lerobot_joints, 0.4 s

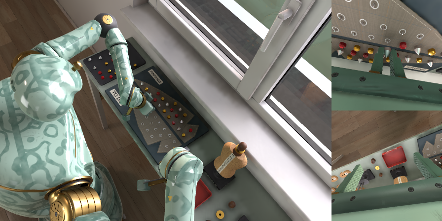R joints 147 71 -103 130 -106 130 -166, 342 -298 1094, 0 0 -100, 0 100 0, 110. L joints 102 27 -115 124 79 -99 147, 466 112 837, 48 10 -87, -18 98 1, 15. Torso joints 256. Base. Camera 202 -416 1847, 27 42 -87, 90 -44 7
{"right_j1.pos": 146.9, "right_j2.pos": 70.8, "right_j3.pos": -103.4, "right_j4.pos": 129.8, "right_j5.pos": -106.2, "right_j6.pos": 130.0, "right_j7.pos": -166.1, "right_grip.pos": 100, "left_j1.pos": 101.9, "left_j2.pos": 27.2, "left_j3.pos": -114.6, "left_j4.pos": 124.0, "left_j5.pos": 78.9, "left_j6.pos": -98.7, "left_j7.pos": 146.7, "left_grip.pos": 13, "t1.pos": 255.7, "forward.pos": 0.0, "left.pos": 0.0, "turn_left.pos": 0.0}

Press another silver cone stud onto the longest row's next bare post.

{"right_j1.pos": 146.9, "right_j2.pos": 70.8, "right_j3.pos": -103.4, "right_j4.pos": 129.8, "right_j5.pos": -106.2, "right_j6.pos": 130.0, "right_j7.pos": -166.1, "right_grip.pos": 100, "left_j1.pos": 101.5, "left_j2.pos": 27.1, "left_j3.pos": -114.6, "left_j4.pos": 123.8, "left_j5.pos": 78.3, "left_j6.pos": -98.5, "left_j7.pos": 146.7, "left_grip.pos": 0, "t1.pos": 255.7, "forward.pos": 0.1, "left.pos": -0.1, "turn_left.pos": 0.0}
